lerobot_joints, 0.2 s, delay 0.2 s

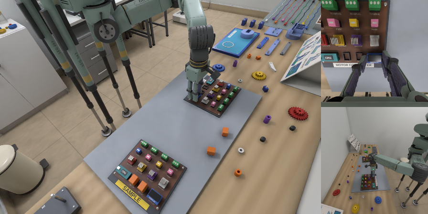R joints -60 102 92 111 80 84 -48, 686 32 48, 0 0 -100, -5 -100 0, 39. Torso joints 613. Base. Camera 931 -441 570, -47 47 -75, 78 61 -10
{"j1.pos": -60.1, "j2.pos": 101.6, "j3.pos": 91.6, "j4.pos": 111.4, "j5.pos": 79.5, "j6.pos": 84.2, "j7.pos": -48.1, "grip.pos": 32, "t1.pos": 613.3, "forward.pos": 0.0, "left.pos": 0.0, "turn_left.pos": 0.0}

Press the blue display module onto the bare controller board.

{"j1.pos": -59.8, "j2.pos": 100.7, "j3.pos": 93.0, "j4.pos": 111.6, "j5.pos": 80.9, "j6.pos": 83.2, "j7.pos": -48.3, "grip.pos": 24, "t1.pos": 613.0, "forward.pos": 0.0, "left.pos": 0.0, "turn_left.pos": 0.0}
